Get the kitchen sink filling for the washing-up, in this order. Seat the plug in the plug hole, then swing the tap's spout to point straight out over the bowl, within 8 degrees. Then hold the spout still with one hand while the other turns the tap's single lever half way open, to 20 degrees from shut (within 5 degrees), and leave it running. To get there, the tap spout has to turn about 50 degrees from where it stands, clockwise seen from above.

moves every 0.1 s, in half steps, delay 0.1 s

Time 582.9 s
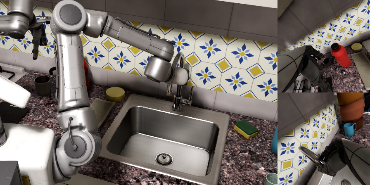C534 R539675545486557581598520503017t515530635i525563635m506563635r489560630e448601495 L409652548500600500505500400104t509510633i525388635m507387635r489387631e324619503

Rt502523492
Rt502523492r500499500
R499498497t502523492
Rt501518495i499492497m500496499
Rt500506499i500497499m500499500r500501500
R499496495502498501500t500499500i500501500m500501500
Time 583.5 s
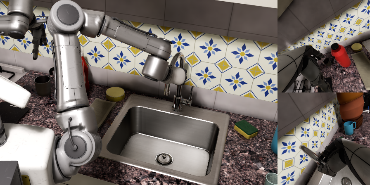C534 R538675545485557581598521503017t515530635i525563635m506563635r489560631e447601495 L409652548500600500505500400104t509510633i525388635m507387635r489387631e324619503

hold
R499496495i500501500m500501500r500502500 L499498497t500498501i500502501m500502500r500502500
R500492488t500500499i500501500m500501500r500502500 L511500497500500496500t501495501i500505501m500505500r500505500
R502486480t500498500i500503500m500503500r500504500 L526504495500500488500t501492501i500508501m500508500r500508500
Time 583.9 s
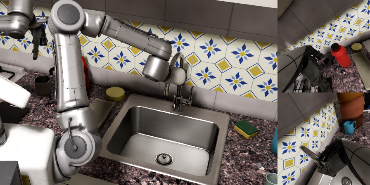C534 R538674544485556581598521504021t515528635i525565635m506565635r489561631e448600495 L409652548500600500505500400104t509510633i525388635m507388635r489387631e324619503

R508480472500498500500t499495500i500508500m500508500r500509500 L549510492501500479500t502490500i500509499m500510500r500510500
R510478468497494501500t499494500i500511500m500511500r500514501 L571516491500500472500t502490500i500504498m500511500r500511500
R521486477495486501500t499493500i500512500m500512500r500515501e543482486 L585520491501500468500t502491500m500511500r500511500
R532500494493476500500t499496499 L593522493500500465500t501491500i500502499m500511500r500511500
